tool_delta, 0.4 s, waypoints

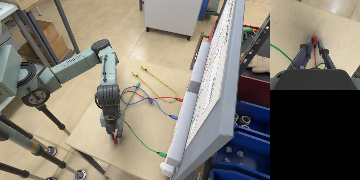R -112 691 263, -3 98 -19, -99 0 13, 20. Base. Camera 716, -4 81 59, 100 4 0

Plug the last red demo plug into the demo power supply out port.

R500500503500500500480 B500500500
